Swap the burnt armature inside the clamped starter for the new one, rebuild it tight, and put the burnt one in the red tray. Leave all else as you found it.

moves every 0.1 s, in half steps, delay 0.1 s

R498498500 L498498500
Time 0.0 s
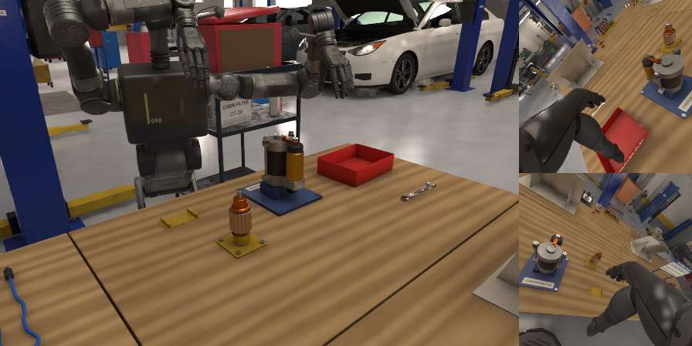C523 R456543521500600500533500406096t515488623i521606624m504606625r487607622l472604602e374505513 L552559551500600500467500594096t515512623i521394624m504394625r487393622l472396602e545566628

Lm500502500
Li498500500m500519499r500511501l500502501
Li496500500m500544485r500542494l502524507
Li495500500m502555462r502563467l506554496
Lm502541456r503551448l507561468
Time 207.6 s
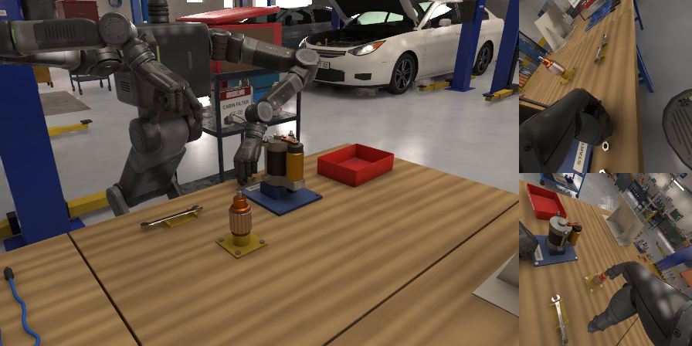C523 R448559467500600500597500476094t515492624i524601626m507602625r490540566l479539559e346514467 L483625531500600500537500593001t515464623i516440624m507456569r490460561l479460555e539547609

Lm500500499e482560536
Lt500503501m500500502r500499501l500500501e479560533
Lt500504501i499497501m499500505r500500505l500501504e475560530
L500500500i499497501m499500505e471560528
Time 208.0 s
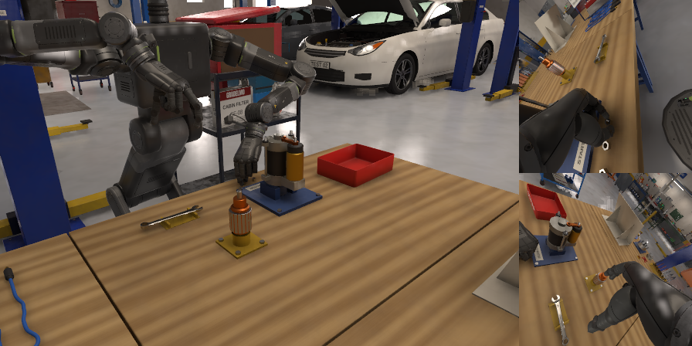C523 R448558468500600500597500476094t515492624i524601626m507602625r490540566l479539559e346514467 L483625531500600500537500593006t515468624i515437625m507456569r490459561l479460555e536559617

Li499497501m500500504r500500504l500501504e468560525
Li499497501r500500502e464560525
L500480502e477534515
L500450500500502500500
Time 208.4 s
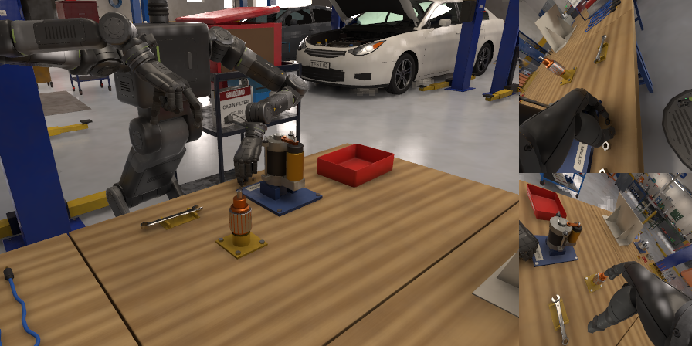C523 R448558468500600500597500476094t515492624i524601626m507602625r490540566l479539559e346514467 L483625531500600500537500593009t515471624i515436625m506457573r490460566l479461559e529572622

L500418498498508500500
L500400500500514500500i500501499
L500388500500518500500
L502380500500522500500
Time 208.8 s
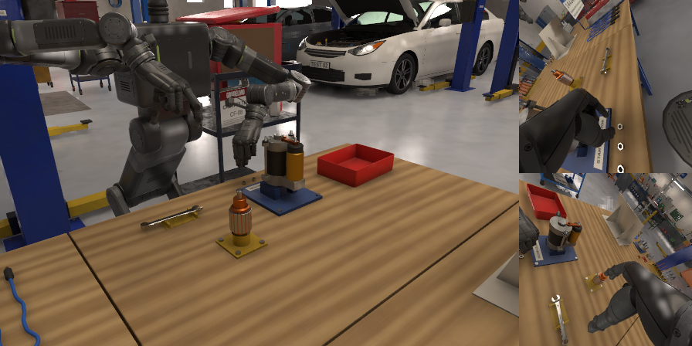C523 R448559468500600500597500476094t515492624i524601626m507602625r490540566l479539559e346514467 L483608531500600500543500590010t515471624i515435626m507457574r490460566l479461560e532568621

L502374500500524500500
L505376497502524500500
L521386481502526500500
L544402462500528500500
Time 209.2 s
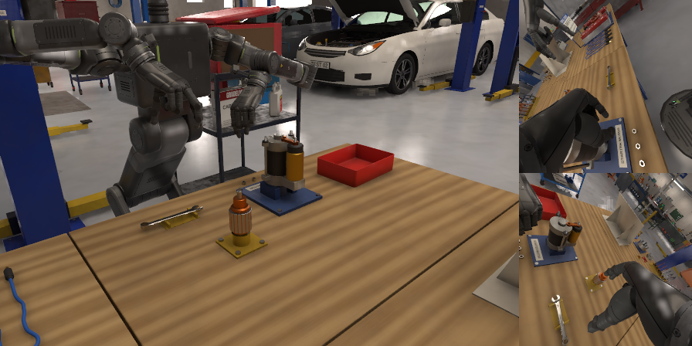C523 R448559468500600500597500476094t515492624i524601626m507602625r490540566l479539559e346514467 L484582530501600500558500582010t515471624i515435625m507457574r490460566l479461560e537555615

L568434442500526502500
L583468426500522502500
L592492419500518500500
L594502420500516500500
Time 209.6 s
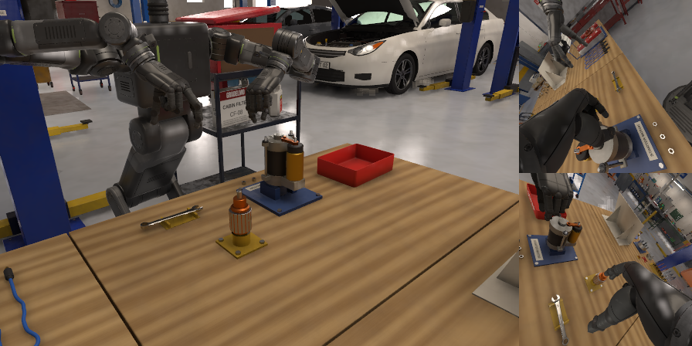C523 R448559468500600500597500476094t515492624i524601626m507602625r490540566l479539559e346514467 L499570517500600500572500570010t515471624i515435625m507457574r490460566l479461560e538548603

L584506430500514500500
L570508440500512498500
L549518461498508498500
L525532480498504498500
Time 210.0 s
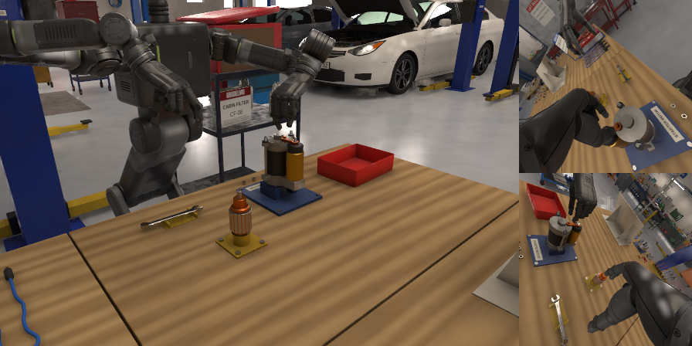C523 R448559467500600500597500476094t515492624i524601626m507602625r490540566l479539559e346514467 L515572502499600501578500562010t515471624i515435625m507457574r490460566l479461560e534545589

L511540496
L504542501
L502530502
Lt500499500
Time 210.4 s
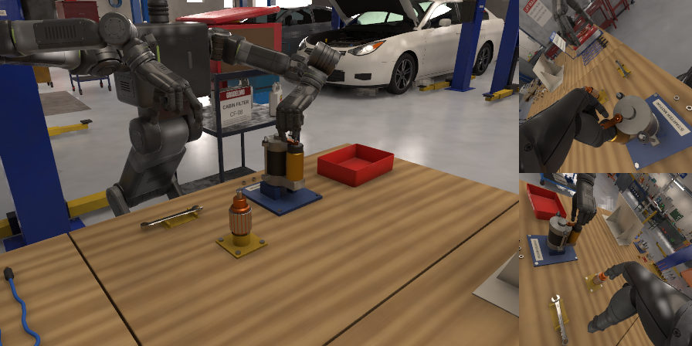C523 R448559467500600500597500476094t515492624i524601626m507602625r490540566l479539559e346514467 L517580500500600500579500562010t515471624i515435625m507457574r490460566l479461560e533548587

Lt500495500i501504500
L499498504
Lt500495500
Lt500501500i500504500
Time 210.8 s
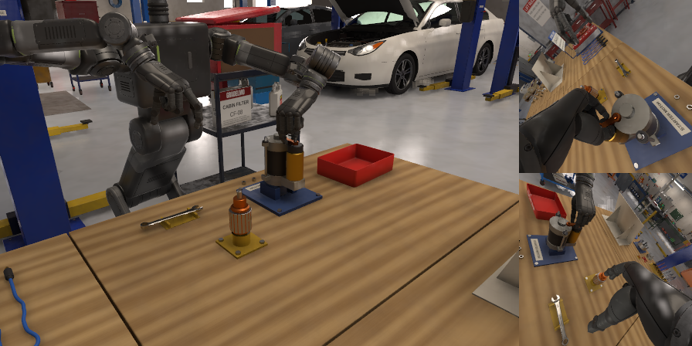C523 R448559467500600500597500476094t515492624i524601626m507602625r490540566l479539559e346514467 L517581500500600500579500562005t516467625i516438625m507457574r490460566l479461560e532549587

hold
Li500504500
Li500504500
Lt500495499i500503499
Lt500490497i501507497m500500498r500500498l500499498
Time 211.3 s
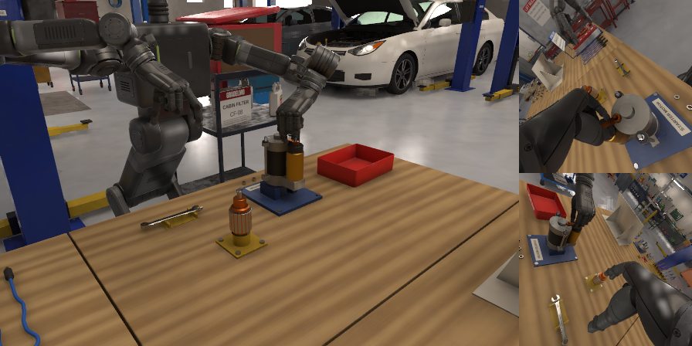C523 R448559467500600500597500476094t515492624i524601626m507602625r490540566l479539559e346514467 L517581500500600500579500562004t515469625i516442626m507457574r490460566l479461560e532549587

Lt501487496i502509496m500500497r500500497l501500497
Lt500492498i501506498m500500497l501500497
Li501506498m500500497r500500497l501499497
Lt499495499i500505499m500500497r500500497l501500498
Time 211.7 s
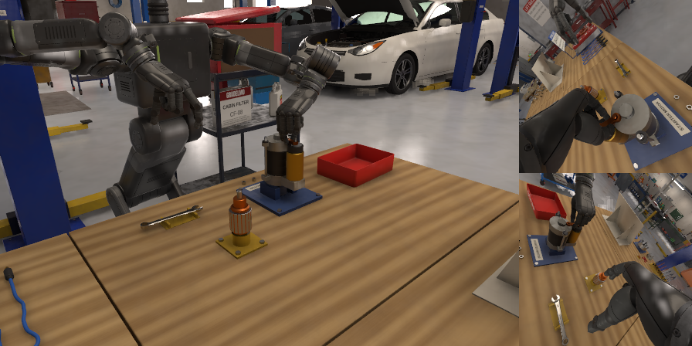C523 R448559467500600500597500476094t515492624i524601626m507602625r490540566l479539559e346514467 L517581500500600500579500562001t516466624i516443625m507456571r490460563l479461557e532549587

Lt500493498i501506498m500500497r500500497l500500498
Lt500491497i501508497m500500497r500500497l500500498
L502484502i501509497m500500497l500500498e504486499
L502466502t500494498i501506498m500500497r500499497l500499498
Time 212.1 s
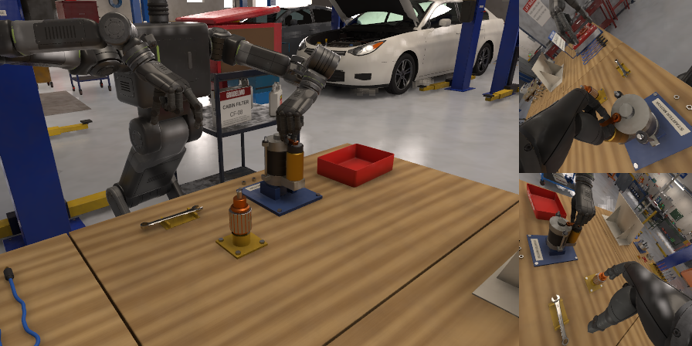C523 R448559467500600500597500476094t515492624i524601626m507602625r490540566l479539559e346514467 L517581500500600500579500562001t516466624i516443625m507456567r490460560l479460554e532549587

L500454502m500500497l500499498
L495454503t500496499i501505498m500499498
L478464511500494500500t500494499i501506498r499498499l500499500
L457480517500488500500t501493498i501507498l500499500
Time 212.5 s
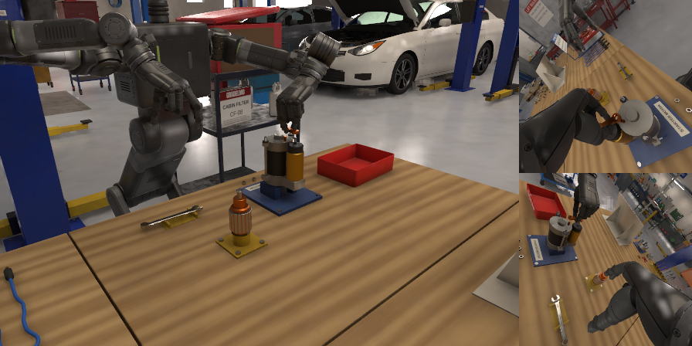C523 R448559467500600500597500476094t515492624i524601626m507602625r490540566l479539559e346514467 L516573500500600500578500562002t516466624i516443625m507456564r491459557l479459552e533545587

L431494528500480500500t501492498m500500499l500499499
L410500534500472500500t500495499i500504499
L394512540500468502500i500505498m500500501l501500500e510514540
L390526541500466502500t501494498i501507498
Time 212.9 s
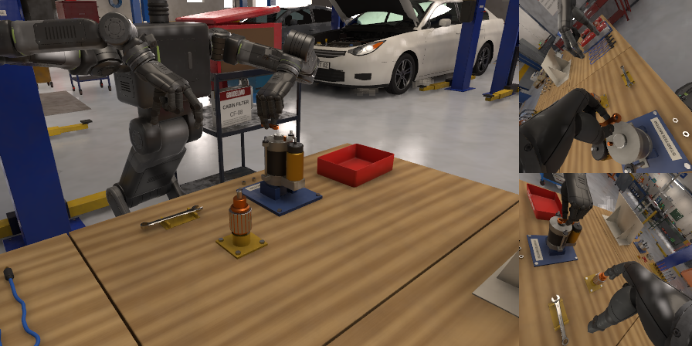C523 R448559467500600500597500476094t515492624i524601626m507602625r490540566l479539559e346514467 L501572506501600500567499574002t515466624i516442625m507455563r490457557l478458551e535547592

L392544542500466502500t501492497i501508497m499500500
L396560540500468502500t501490497i501509497m500500499r500500499
L409574536500472502500t501489497i502511496l500500499
L420588534500476500500t501488496i502512495
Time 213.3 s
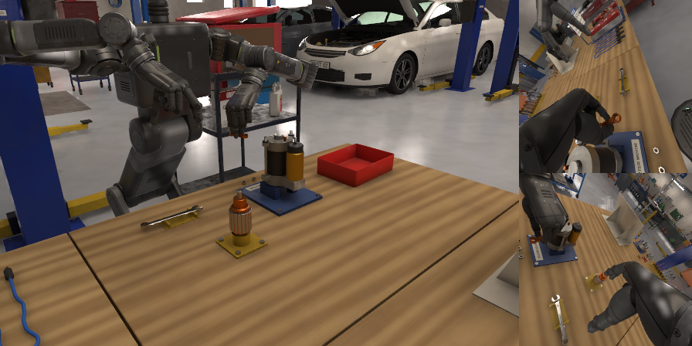C523 R448559467500600500597500476094t515492624i524601626m507602625r490540566l479539559e346514467 L479582514500600500548500588001t515465624i516443625m507455563r490457557l479458552e535552597

L441602525500482500500
L463612516500490500500
L485614508t502489497i502510497
L495608505500498500500t502488496i502511496
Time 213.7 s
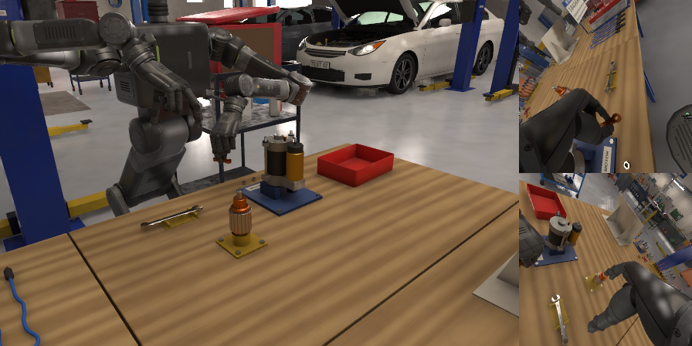C523 R447559467500600500597500476094t515492624i524601626m507602625r490540566l479539559e346514466 L468605519500600500538500592001t515465624i516443625m507455563r490457556l478458551e530566598

L502588502
L502562502i502512495
L502542500i501511496
L500532502t501493498i501507498m500500499
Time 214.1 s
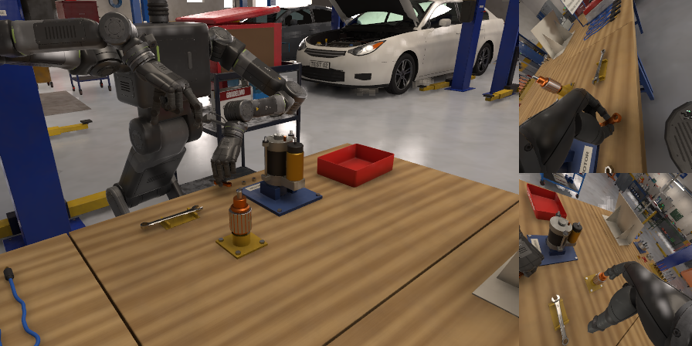C523 R448559468500600500597500476094t515492624i524601626m507602625r490540566l479539559e346514466 L467622519500600501538499593001t516465624i516443625m507455563r490457556l478458551e525575603

L502520502t500497499i500503499
L502508502500498500500t500501500i501500500m500500501
Li500499500m500500501
Lt500501500i500498500
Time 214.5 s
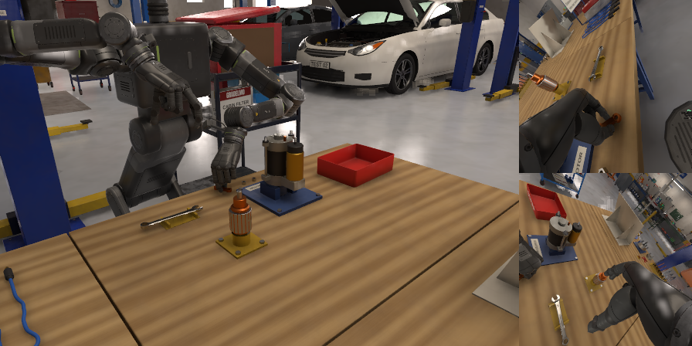C523 R447558468500600500597500476094t515492624i524601626m507602625r490540566l479539559e346514467 L467625519500600500537500593003t516467624i516443625m507455563r490457556l478458551e524577604

Lt500502500i499497500
Lt500503500i499496500
L502500502t500504500i499495500
Lt500504500
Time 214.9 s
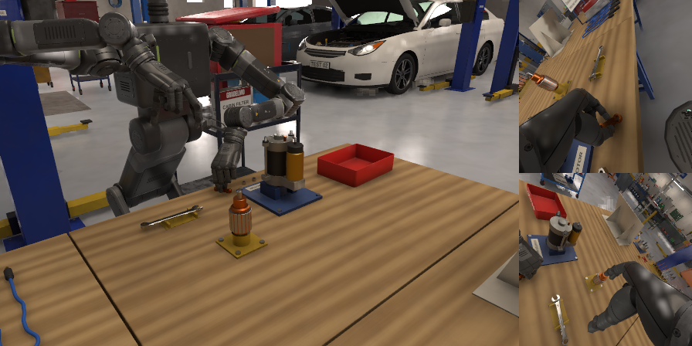C523 R447559467500600500597500476094t515492624i524601626m507602625r490540566l479539559e346514467 L467625519500600500537500593005t516468624i516441624m507455564r490457556l478458551e524577604

L502478502t500504500
L504448503i500497501
L516424513498502500500t500500501m500501503r500502502l500501501e528460502
L532418529500504500500m500502504r500502506l500502505e539446522
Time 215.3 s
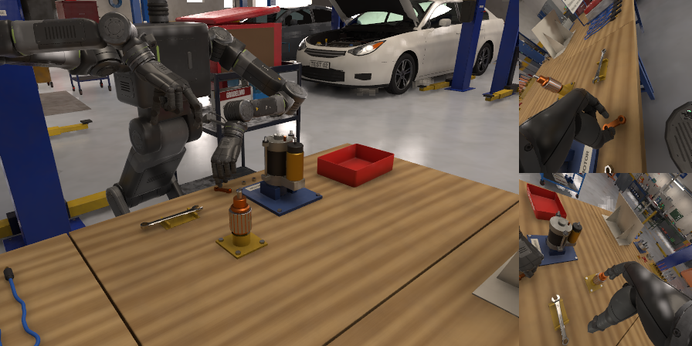C523 R448559467500600500597500476094t515492624i524601626m507602625r490540566l479539559e346514466 L468619519500600500537500593011t516472624i516436625m507455564r490458556l478458551e525575603

L549414546500506500500m500503505r500500505l500501504e543438545
L560412556500506500500m499500507r500500503l501502504e545432564
R516502513 L569410562500508500500t499500500i499500500r500500502l501501504
R536504528500498500500 L573412560502508500500r500500502l501501504
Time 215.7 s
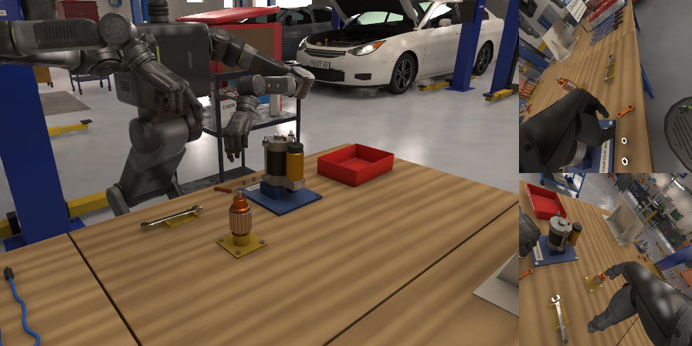C523 R448559468500600500597500476094t515492624i524601626m507602625r490540566l479539559e346514466 L479601529501600500541500591009t516471625i516435625m506458571r490459561l478461556e534563612

R562510544500496500500 L583418554502508502500m500500502r500500502
R580514557500496500500 L594426547500508502500m500500502r500500502
R593516565500496500500e612458481 L605438539500508500500r500500502
R598518570500494500500e622462487 L615448530502506500500
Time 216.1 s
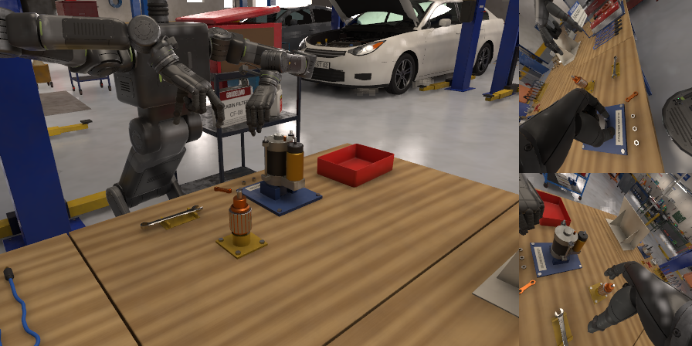C523 R462561477500600500598501479095t515492624i524601626m507602625r490540566l479539559e359509462 L497584539500600499546500589010t515471625i515435625m506457574r490459564l479461559e539548629

R598518570500494500500e626470496 L618456521502506500500r500501501
R596518570500494498500e625482504 L621464515500506500500r500501501
R595518568500496498500e623488513 L617468513500506500500
R594518570500494498500e622494521 L614470512500506500500
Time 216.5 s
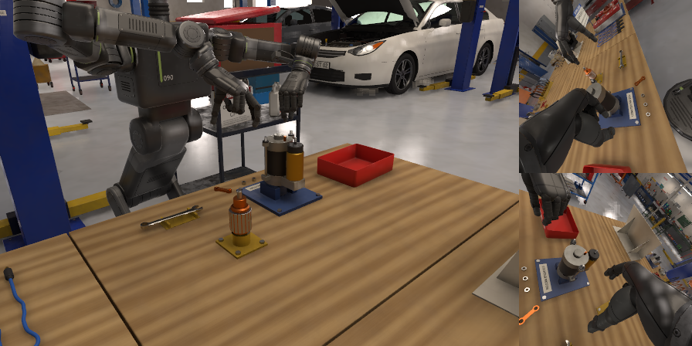C523 R483565491499600500599501483094t515492624i524601626m507602625r490540566l479539559e386502461 L522576543500600500550500587010t515471625i515435625m506457574r490460566l479461559e538542638

R594518570500494498500 L597472511500506498500
R595516568500494498500 L577478510500504498500
R578522557 L544486505
R558528544498498498500 L516492501500502498500
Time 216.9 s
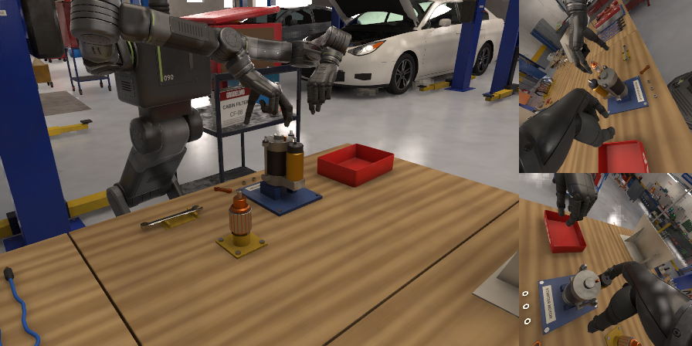C523 R504570506499600501599501487095t515492624i524601626m507602625r490540566l479539559e411502466 L542571545499600500553500585010t515471625i515435625m506457574r490460566l479461559e539540637

R532540525
R511550508 L494498499
R498556500
R496556497
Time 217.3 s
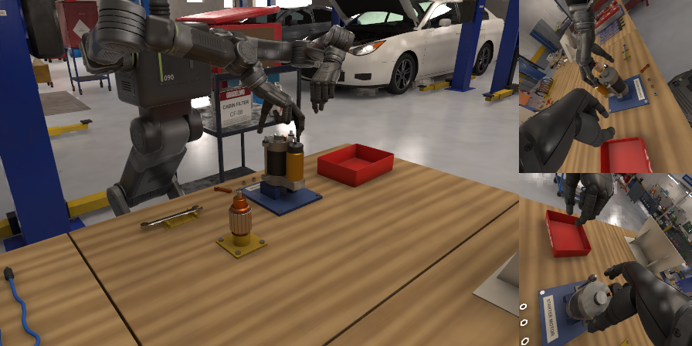C523 R510578510500600500599500487095t515492624i524601626m507602625r490540566l479539559e422507470 L543571545500600500553500585010t515471625i515435625m506457574r490460566l479461559e539539636

R496538499
R498514500t500501500i500499500m500499500
Rt500505500i500495500m500495500
R496498499t500505500
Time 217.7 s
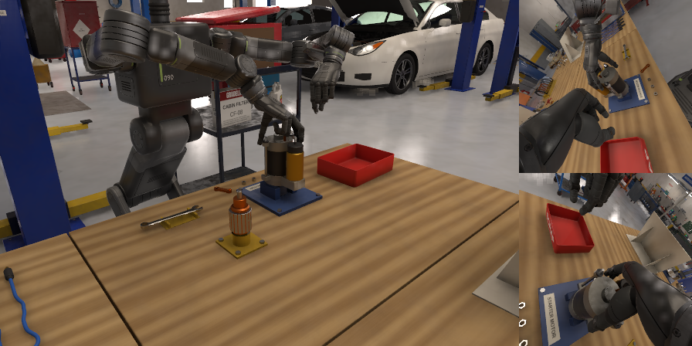C523 R510586510500600500599500487093t515493624i524601626m507601625r490540566l479539559e424512470 L543571545500600500553500585010t515471625i515435625m506457574r490460566l479461559e539539636

Rt500505500i500496500m500495500
R496498499t500505500i500496500m500495500
Rt500505500i500496500m500495500
Rt500505500i500496500m500495500
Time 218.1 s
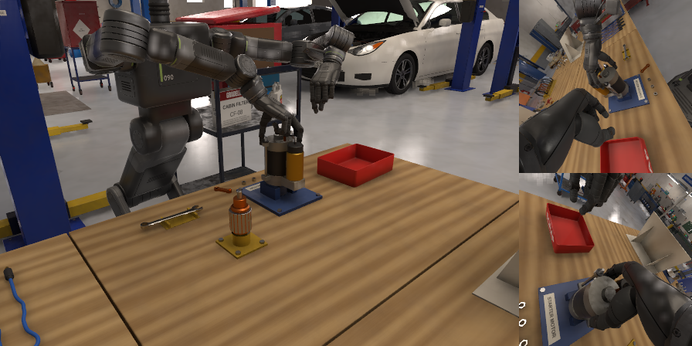C523 R510586510500600500599500487079t515500624i524594626m507594625r490540566l479539559e424512470 L543571545500600500553500585010t515471625i515435625m506457574r490460566l479461559e539539636

Rt500499500i500496500m500495500
Ri500496500m499500500
Ri500496500
Rt500502500i500501500m500499500
Rt500514501i500495500m500493500r500500498l500501499
Rt501525500i499490500m500488499r500500497l501500497
Rt501531498i499485500m500485498
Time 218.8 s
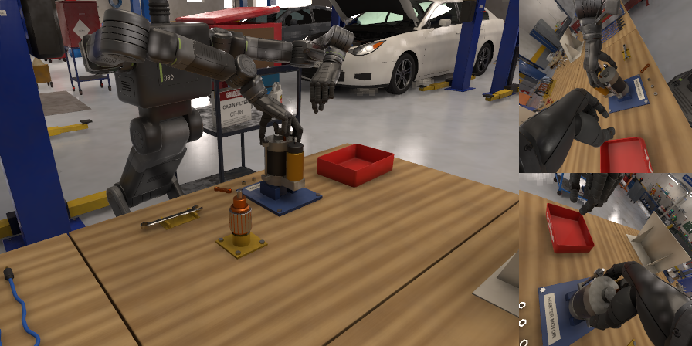C523 R510586510500600500599500487074t515501625i524589625m506590625r490541565l478539559e424512470 L543571545500600500553500585010t515471625i515435625m506457574r490460566l479461559e539539636

Rr500500497l501501497
Rt501530498i499484500m500484498r500500497l501501497
hold
Rr500500497l500500498
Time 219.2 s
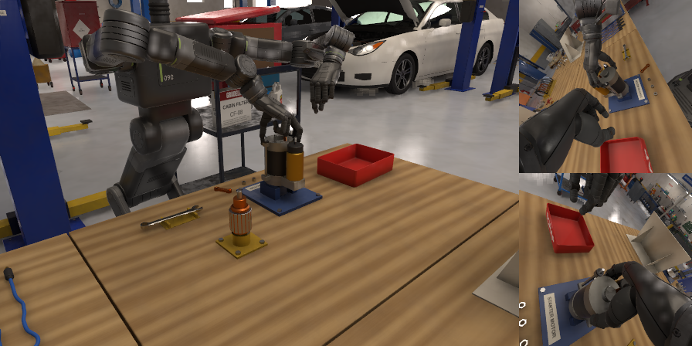C523 R510586510500600500599500487072t515503625i524589626m506590625r490540561l479540555e424512470 L543571545500600500553500585010t515471625i515435625m506457574r490460566l479461559e539539636

hold
Rr500501497l500500498
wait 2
R494498497r500501498l500501499 L494496497
Re500492502
hold
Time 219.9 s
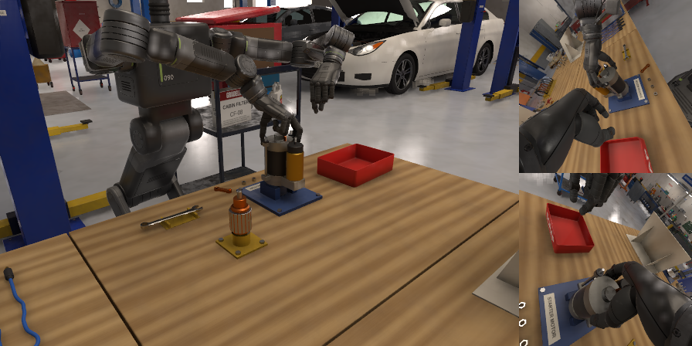C523 R510586510500600500599500487072t515502625i524589626m506590625r490541557l479540552e424512470 L543571545500600500553500585010t515471625i515435625m506457574r490460566l479461559e539539636

R496498497
hold
R496494497
R496480497
